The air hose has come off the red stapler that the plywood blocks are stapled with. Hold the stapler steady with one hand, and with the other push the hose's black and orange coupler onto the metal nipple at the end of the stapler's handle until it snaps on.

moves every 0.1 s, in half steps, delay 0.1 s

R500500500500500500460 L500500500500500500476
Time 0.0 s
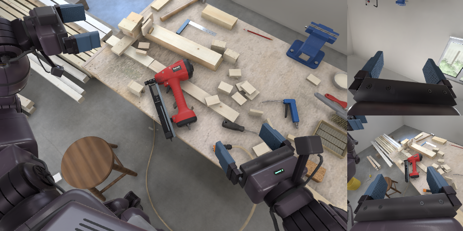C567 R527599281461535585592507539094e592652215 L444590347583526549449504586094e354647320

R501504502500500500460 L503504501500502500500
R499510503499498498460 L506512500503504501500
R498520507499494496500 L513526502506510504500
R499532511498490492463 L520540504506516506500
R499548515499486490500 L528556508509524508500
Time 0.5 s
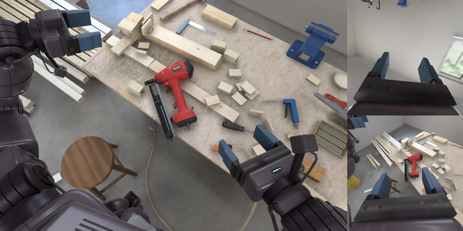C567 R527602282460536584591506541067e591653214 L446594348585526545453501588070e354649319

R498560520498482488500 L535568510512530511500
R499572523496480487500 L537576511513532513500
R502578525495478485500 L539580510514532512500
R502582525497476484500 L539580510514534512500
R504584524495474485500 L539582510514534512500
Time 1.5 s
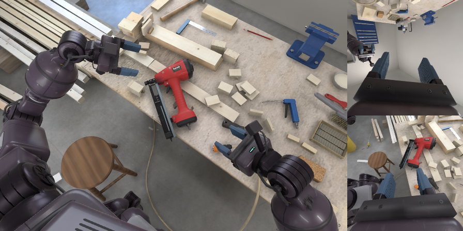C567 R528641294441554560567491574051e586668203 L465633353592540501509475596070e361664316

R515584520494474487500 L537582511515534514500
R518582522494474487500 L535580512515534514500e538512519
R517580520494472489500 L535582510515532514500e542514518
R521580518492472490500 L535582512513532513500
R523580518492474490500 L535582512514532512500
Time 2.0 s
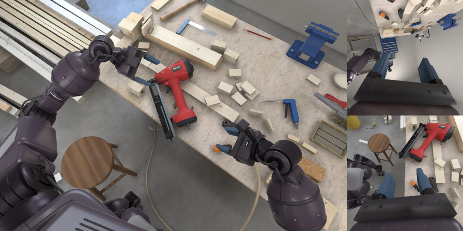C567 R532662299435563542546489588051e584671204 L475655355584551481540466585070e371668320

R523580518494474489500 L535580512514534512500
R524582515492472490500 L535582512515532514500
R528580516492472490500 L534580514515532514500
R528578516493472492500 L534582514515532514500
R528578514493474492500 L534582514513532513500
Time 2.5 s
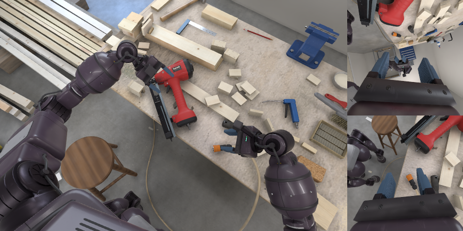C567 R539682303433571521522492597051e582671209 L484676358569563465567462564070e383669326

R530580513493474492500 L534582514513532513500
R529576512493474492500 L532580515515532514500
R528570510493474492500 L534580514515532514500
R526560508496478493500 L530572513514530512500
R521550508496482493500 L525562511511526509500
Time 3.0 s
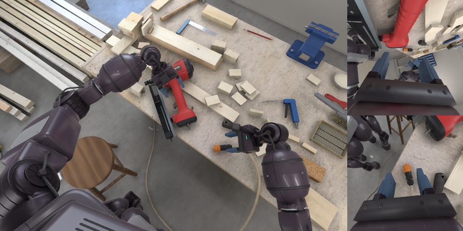C567 R546702307435576501498498600051e579670218 L493697362550575456586465537070e399669331

R516534503496488495500 L518544509509518508500
R509520503499494496500 L512526504506510504500
R504512501499498498500 L505512503503504503500
L503506501503502501500
R502502499500498500500 L503504501
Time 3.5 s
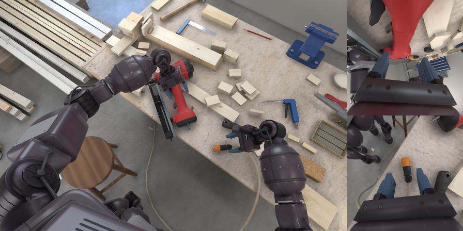C567 R549708308437578494490500600051e577669223 L496705363540579455591468525070e408668333

R502502499e494506502
L500502500e505506496
hold
hold
hold
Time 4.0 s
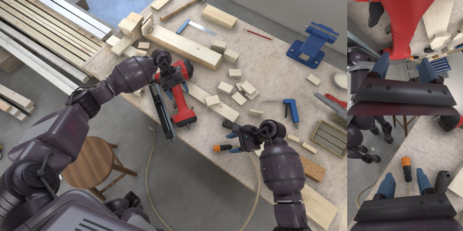C567 R549708308437578494490500599051e577670223 L497706363540580455591467524070e409669332

R496508501 L499510498
R490518501 L503522495
R482534502 L505542490
R477544501 L508552487
R479546501 L507554483500498500500
R485540501500500500460 L510544484500498500460
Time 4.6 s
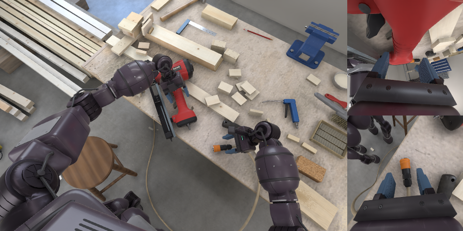C567 R546715308437578494490500599051e574672223 L497713361540580455591468524070e410672330

R492532501500500500460 L510534486500500500460
R496526499499502498460 L510524491500500500460
R497514499499500498460 L505514496
R498504501500500500468 L502504499500500500460
R500500500 L500500500500500500460
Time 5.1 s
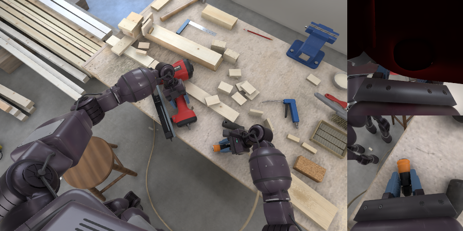C567 R544722308438578494490500600025e571675224 L499721358541580455591468525051e412675328

L500500500500500500490
L500500500500500500490
L500500500500500500490
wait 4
R498494501500504500500
R492486501500508500500
R485476501501514502500
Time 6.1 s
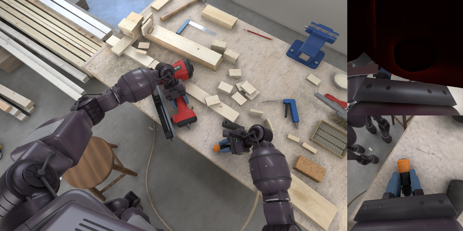C567 R544722308437578494491500600024e571675224 L499721358540580455591468525049e412675328

R479470501503522503500
R474476498503530503500
R468484498501534504500
R466490499501538504500
R466494499504538505500
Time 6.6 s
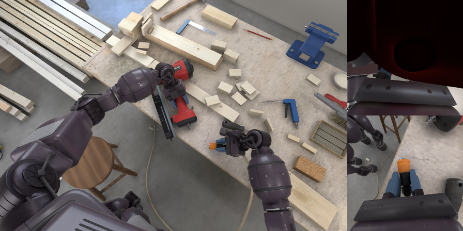C567 R538717308436577509512499599024e573678216 L499721358541580455591468525049e412675328

R467498496504538505500e485534454
R468498498502540506500
R467500496501540504500
R469502495503538503500
R468502498504538505500
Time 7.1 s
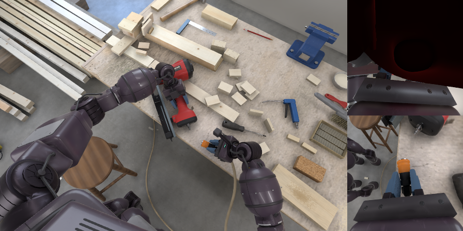C567 R530716307441574532545498589024e570685206 L499721358540580455591468525049e412675328

R468502498504540505500
R468502498504540505500
R470502497504538505500
R472504499501538504500
R473504500501538504500
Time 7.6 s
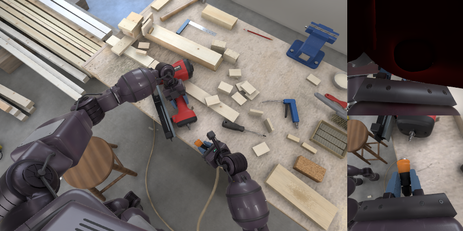C567 R522717307452571552572498569024e562693197 L499721358541580455591468525049e412675328

R473506502503538503500
R477508506504536505500
R484512509503532503500
R490514516503526503500
R491514524503520501500
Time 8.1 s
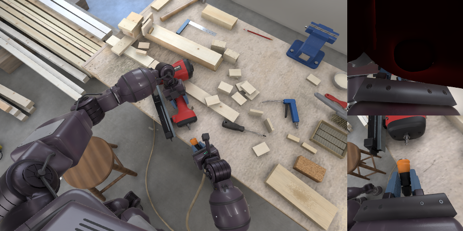C567 R516719308468569566590499544024e549701193 L499721358541580455591468525049e412675328

R490510528501514502500
R491504524
R493500517
R497500509
R498498507
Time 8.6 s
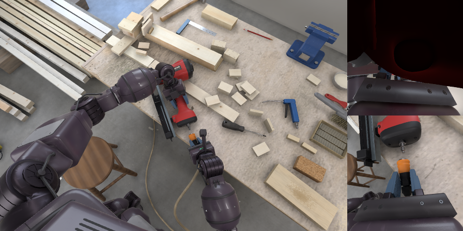C567 R514721313474568569594500535024e542703196 L499721358540580455591468525049e412675328

R499498504503502501500
hold
hold
R500500500
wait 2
R499502503500502500500
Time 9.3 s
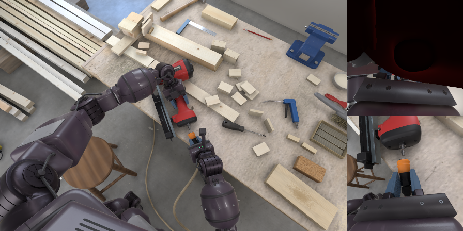C567 R514720315475567569594500535024e542703197 L499721358541580455591468525049e412675328

R498504507500504500500
R497504511
R499502511
R499500509501502502500
R497500509
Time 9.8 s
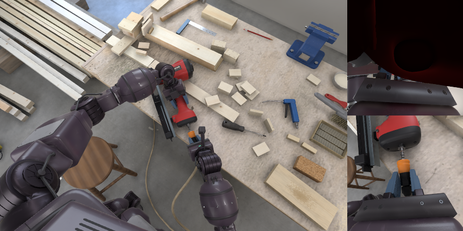C567 R513721317476568570594499533024e541703199 L499721358541580455591468525049e412675328

R497498509
R497498509
R498500507
R497500505
hold
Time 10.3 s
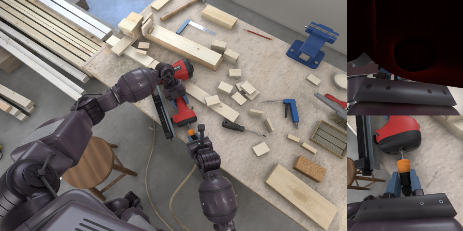C567 R513721319476568570594500533024e540703201 L499721358541580455591468525049e412675328

hold
hold
R498498507
R496496514
R494496519
R494498519
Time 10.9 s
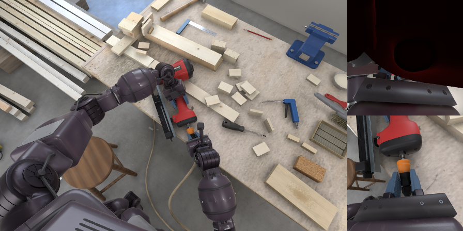C567 R512721321476567570594500533024e539703203 L499721358541580455591468525049e412675328

R493498517 L501500497
R494498515 L504500492
R494498515 L504502488
R493496517 L507502483
R493494517
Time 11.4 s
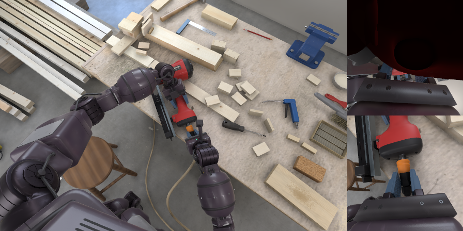C567 R511721323476568569594500533024e539702206 L499721359541580457591468526049e411675328

hold
R496496508 L506502487
R498496501 L504500492
R500496494 L503500495
R503498491 L502500499
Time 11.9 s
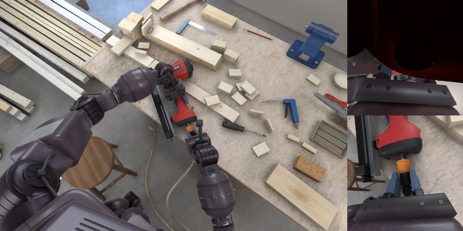C567 R511721323476568569594500533024e539702206 L499721359541580456591468525049e411675328

R503500491
R502500493
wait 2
R499498498 L499500503
R499498503498498501528 L499500503502500499521
hold
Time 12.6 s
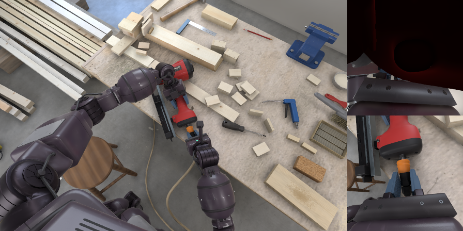C567 R511721322476567570595500533024e539702204 L500721358541579455591468525049e412675328

L500500500
hold
hold
L500500500500500500500
hold
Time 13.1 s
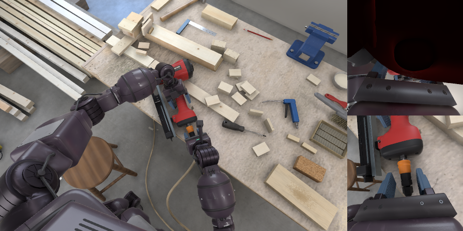C567 R511721323475567570594500533052e539702205 L499721358541580455591467525070e412675328

hold
R500498500
R501492497 L499492503
R504484492 L496482506
R506466485 L490462509
R508450479 L485446513
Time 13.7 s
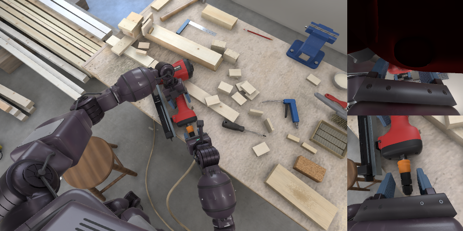C567 R512719322475568569594500533052e540702205 L499720359541580455591467525070e411674329

R510436472 L483430518e483478514
R512428467 L480422521e484476516
R513420464 L480416521
R513418464 L476414525
R512428467e516496497 L480422523
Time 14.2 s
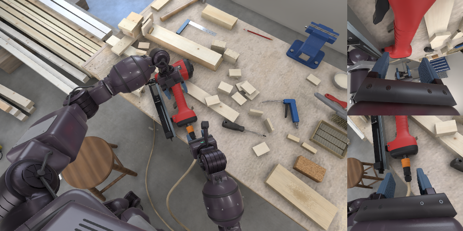C567 R514703314475567569594500533052e544701202 L495702364541580455591467525070e407668333

R510440473 L483434518
R506460481 L489458512
R505472490 L494470508
L497488503
hold
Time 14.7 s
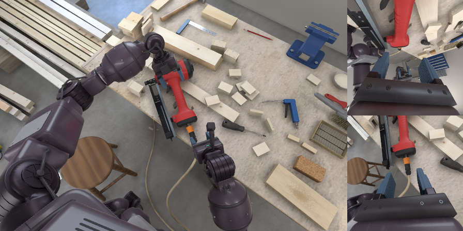C567 R516689308475568569594500533052e548700201 L491688368541580455591467525070e404662337

hold
L500500500
R500498500
hold
hold
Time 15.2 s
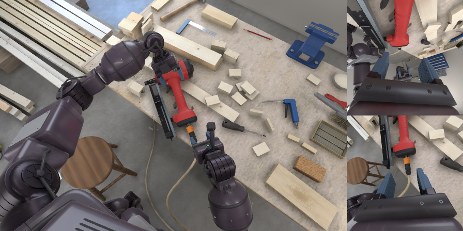C567 R516689308475568569594500533052e548700201 L491687368541580455591467525070e404661337

hold
hold
hold
hold
hold
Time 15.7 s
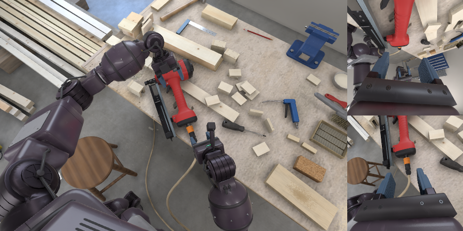C567 R516689308475568569594500533052e548700201 L491687368541580455591467525070e404661337

hold
hold
hold
hold
hold
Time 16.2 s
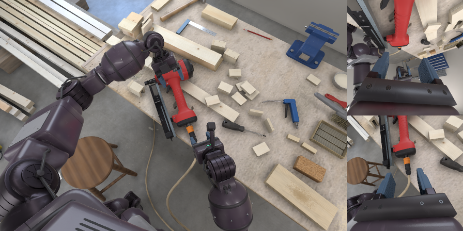C567 R516689308475568569594500533052e548700201 L491687368541580455591467525070e404661337

done
